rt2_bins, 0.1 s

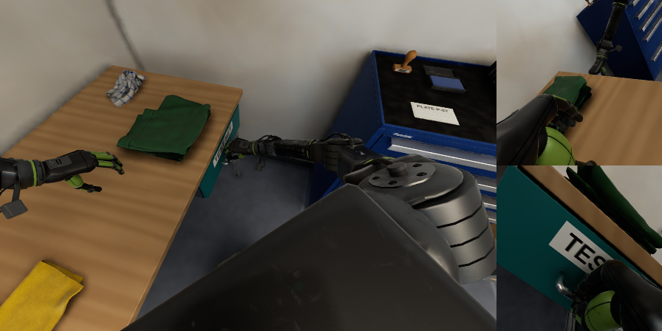R 552 -227 669, 33 29 -90, 66 61 44, 0, tips 15 42 122, 20 56 124, 4 56 125, -13 59 122, -27 60 109. L 518 175 900, 4 -20 -98, -24 95 -20, 60, tips 15 -9 124, 21 -84 125, 4 -84 125, -13 -85 122, -28 -87 109. Base. Head -31 57. Camera 86 -36 1383, 46 -28 -84, -52 -85 0

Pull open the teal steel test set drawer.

0 128 128 128 128 128 128 255 128 128 128 128 128 128 128 127 128 128 128 128 128 128 128 128 128 128 128 128 128 96 128 128 128 128 128 128 128 128 128 128 128 128 128 128 128 128 128 128 128 128
